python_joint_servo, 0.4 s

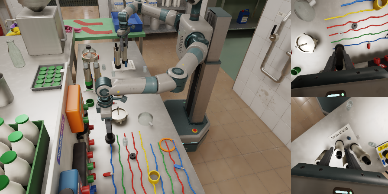R joints 98 40 -91 114 -84 91 -74, 549 -179 150, 0 0 -100, 54 84 0, 52. L joints 92 63 -88 55 88 -94 -3, 631 680 127, 0 0 -100, -7 100 0, 29. Torso joints 600. Base. Camera 531 1359 888, -9 -77 -64, -100 9 4
right.servo_j([1.707, 0.706, -1.596, 1.984, -1.459, 1.588, -1.294])
right.gripper.move(0.052)
left.servo_j([1.611, 1.091, -1.530, 0.967, 1.541, -1.639, -0.055])
left.gripper.move(0.029)
torso.move(0.600)
base.move(0.000, 0.000, 0.000)

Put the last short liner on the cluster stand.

right.servo_j([1.862, 0.779, -1.527, 1.948, -1.292, 1.722, -1.377])
left.servo_j([1.785, 1.089, -1.527, 1.143, 1.561, -1.822, 0.119])
left.gripper.move(0.023)
